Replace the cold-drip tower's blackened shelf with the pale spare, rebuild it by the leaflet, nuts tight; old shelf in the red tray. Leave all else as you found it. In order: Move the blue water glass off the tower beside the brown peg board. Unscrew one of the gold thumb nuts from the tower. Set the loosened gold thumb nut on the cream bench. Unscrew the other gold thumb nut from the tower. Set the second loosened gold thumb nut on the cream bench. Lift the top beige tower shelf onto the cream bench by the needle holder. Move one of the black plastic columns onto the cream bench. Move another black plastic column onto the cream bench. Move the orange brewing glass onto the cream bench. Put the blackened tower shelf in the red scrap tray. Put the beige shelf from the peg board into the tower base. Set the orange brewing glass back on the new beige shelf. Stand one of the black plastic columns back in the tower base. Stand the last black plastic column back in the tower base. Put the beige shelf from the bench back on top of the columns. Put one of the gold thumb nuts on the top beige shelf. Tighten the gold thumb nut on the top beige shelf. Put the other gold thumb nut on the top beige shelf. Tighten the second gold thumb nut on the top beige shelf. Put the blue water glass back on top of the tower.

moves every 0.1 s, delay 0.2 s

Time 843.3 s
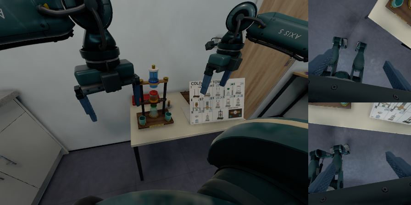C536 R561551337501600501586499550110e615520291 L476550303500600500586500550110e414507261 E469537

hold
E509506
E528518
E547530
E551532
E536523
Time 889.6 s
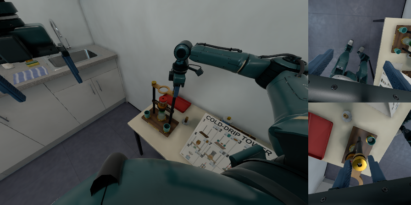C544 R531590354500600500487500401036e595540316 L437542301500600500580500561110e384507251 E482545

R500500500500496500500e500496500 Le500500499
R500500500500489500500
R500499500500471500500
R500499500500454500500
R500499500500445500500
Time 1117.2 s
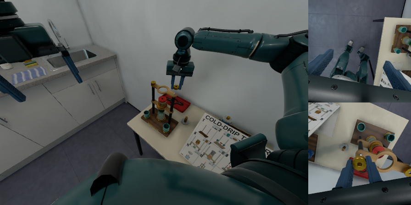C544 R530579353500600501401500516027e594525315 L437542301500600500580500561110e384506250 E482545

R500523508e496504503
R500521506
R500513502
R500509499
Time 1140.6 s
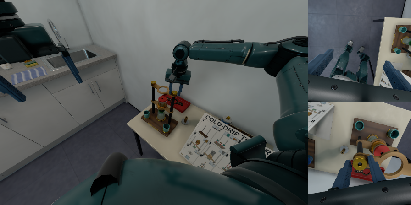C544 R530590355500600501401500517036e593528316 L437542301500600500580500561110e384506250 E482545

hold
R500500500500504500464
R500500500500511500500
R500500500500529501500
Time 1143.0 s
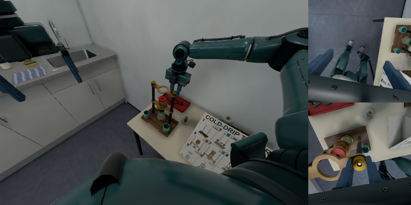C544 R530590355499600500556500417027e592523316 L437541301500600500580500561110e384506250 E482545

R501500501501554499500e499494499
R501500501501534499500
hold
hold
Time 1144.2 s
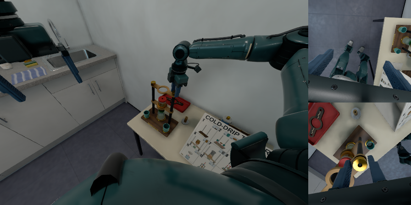C544 R530590355500600501543501410036e592523315 L437542301500600500580500561110e384506250 E482545

R500501499499448500500e499502501
R500500500500447499500
R500499500500447499500
R500500500500448500500
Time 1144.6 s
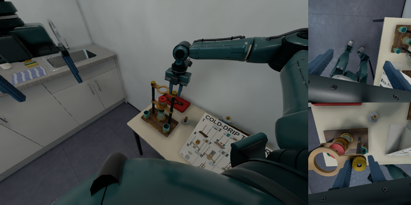C544 R530590355500600501594500465036e592524316 L437542301500600500580500561110e384506250 E482545

R500500500499449500500e500500500
R500500500499448500500
R499500500500447500500
R500501500500448499500
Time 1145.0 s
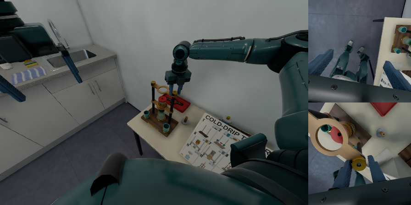C544 R530590355500600500591500540036e593525316 L437542301500600500580500561110e384506250 E482545

R500500500500448499500e500500500
R500500500500448500500
R500499500500448500500
R501500500500448500500e501503500
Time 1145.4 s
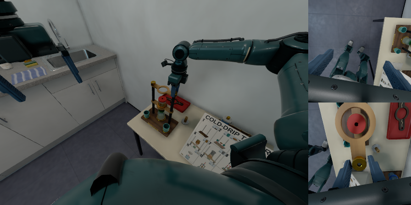C544 R530590355500600501537499593036e593526316 L437542301500600500580500561110e384506250 E482545

R500500500500448500500
R500500500500448499500
R500500500500451499500e500500500
R500501500500469500500
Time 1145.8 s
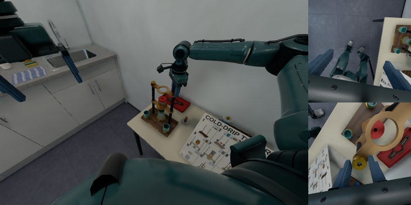C544 R530590355500600501462499593036e593528316 L437542301500600500580500561110e384506250 E482545

R499500500500489500500
hold
hold
R500500500500504500464
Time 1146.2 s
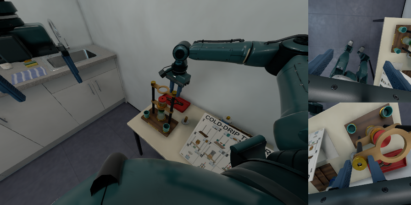C544 R530590355500600501438500578036e593527316 L437542301500600500580500561110e384506250 E482545

R501500500500511500500
R501500500500528500500
R500500500500545500500
R500500500500552501500e499496500
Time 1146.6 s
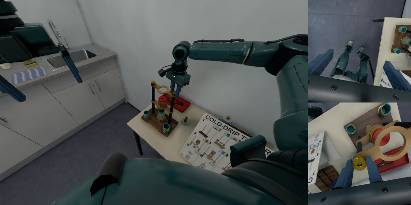C544 R530590355500600501456500590027e593528316 L437542301500600500580500561110e384506250 E482545

R500500500500554501500
R500500500500555500500
R500500501501554500500e499498500
R500500501501554500500
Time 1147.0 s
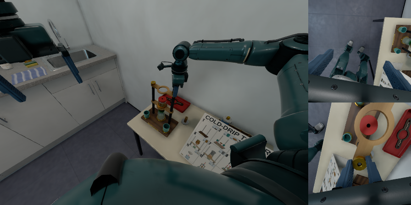C544 R530591355500600500532500595027e593527316 L437542301500600500580500561110e384506250 E482545

R500500501501554500500e500496499
R500500501501554500500
R500500501501555500500
R500500501501555500500e501497499
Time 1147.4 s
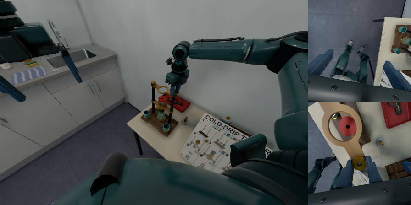C544 R530590355500600500590500544027e593525316 L437541301500600500580500561110e384506250 E482545

R501500501501556500500
R501500501501556500500e499493499
R501500501501556500500
R500500500500557500500
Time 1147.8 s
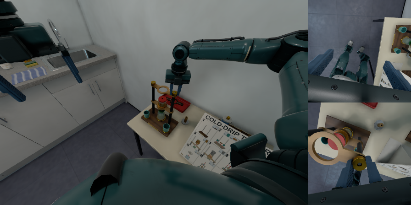C544 R530590355500600501594500467029e592524316 L437542301500600500580500561110e384506250 E482545

R500500499500556500500
R500500499500556500500e498495500
R500500500500551500500
R500500500500535501500
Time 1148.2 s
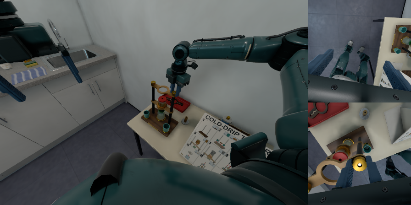C544 R530590355500600500542500409030e592523316 L437541301500600500580500561110e384506250 E482545

hold
hold
hold
R500500500501514500500
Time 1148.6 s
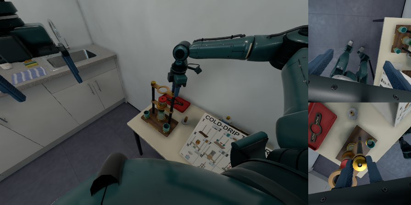C544 R530590355500600500513500401029e592522315 L437542301500600500580500561110e384506250 E482545

R500500500501525500500
R500500500500519500500
hold
R500500501500502500500
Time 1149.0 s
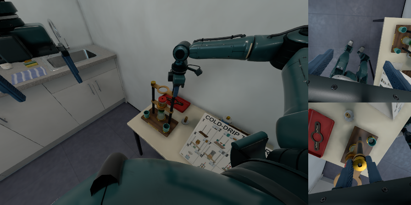C544 R530590355500600501490501401027e592522315 L437542301500600500580500561110e384506250 E482545

hold
R500500501500501500511
hold
hold
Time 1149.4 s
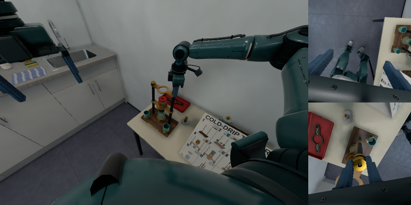C544 R530590355500600501489500401031e592522315 L437542301500600500580500561110e384506250 E482545

hold
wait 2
R500492500500500500536
R502485500500500499500
R512490500499502496500e503492496
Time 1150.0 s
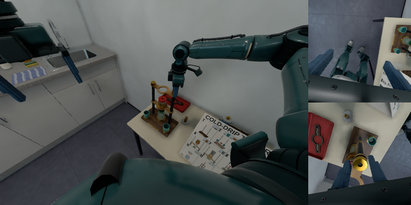C544 R530590355500600500488500401038e592522315 L437542301500600500580500561110e384506250 E482545

R525502501498504492500
R535516502498506489500
R541527502497506487500
R544532502497506486500
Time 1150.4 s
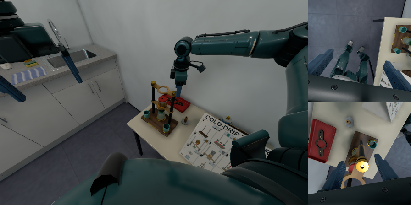C544 R537588355508600499484500401073e594521314 L437542301500600500580500561110e384506250 E482545

R544533502497507486500
R544532502497507486500
R543531502497507486500e500516503
R542531502497506486500e502522502
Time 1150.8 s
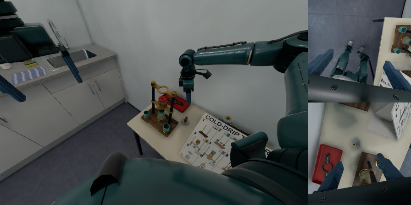C544 R556602355527596492474499403074e595526315 L437542301500600500580500561110e384506250 E482545

R542531501496506487500e500523503
R542531501495506487500e496520504
R542531502495506487500e493523506
R541531502495506487500e491526505
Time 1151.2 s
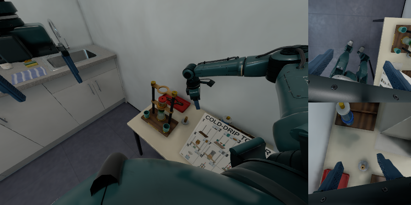C544 R575615356544588482465499406074e594536316 L437542301500600500580500561110e384506250 E482545

R540530501494507487500
R541531500494507487500
R539530501495506488500
R534526501496505490500e485532501
